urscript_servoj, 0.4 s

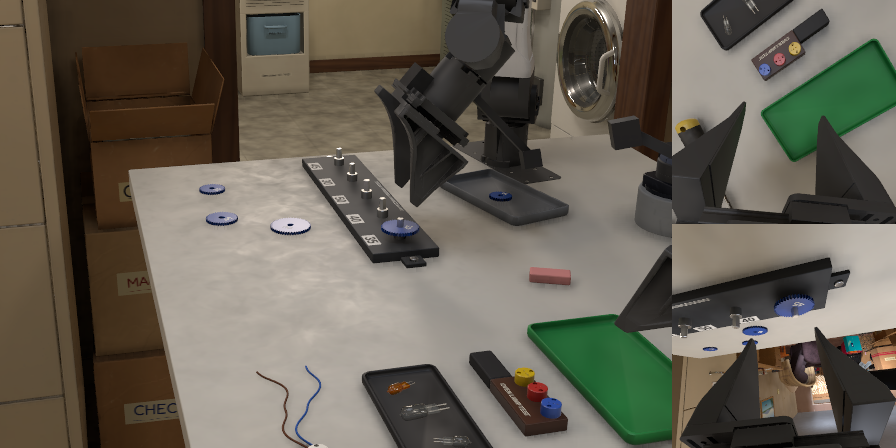R joints 50 4 116 38 125 54, 332 -81 69, 63 -14 -76, 19 98 -2, 61. L joints -28 -15 130 49 67 100, 341 331 102, 39 -23 -89, -78 -60 -19, 75. Camera 867 911 467, -38 -85 -37, -92 40 1
servoj([0.8766, 0.0729, 2.0297, 0.6654, 2.1827, 0.9460]) # right
rq_move(49) # right
servoj([-0.4937, -0.2540, 2.2768, 0.8583, 1.1754, 1.7393]) # left
rq_move(0) # left

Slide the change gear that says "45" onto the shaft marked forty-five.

servoj([0.8605, 0.1529, 1.9715, 0.6582, 2.2005, 0.9627]) # right
